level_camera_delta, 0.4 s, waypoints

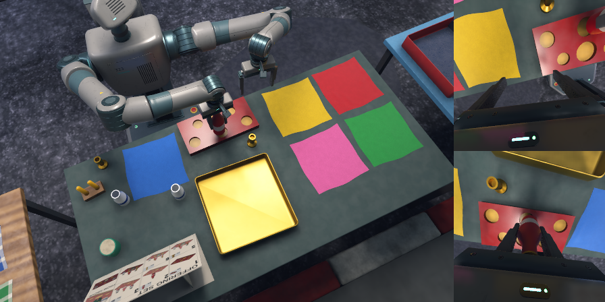R -89 1159 634, 0 100 0, -91 0 -41, 53. L 80 1143 803, 0 100 0, -96 0 -30, 128. Base. Camera 1274, -4 92 40, 100 4 0

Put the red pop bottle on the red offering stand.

R508514504500500500494 L500500500500500500500
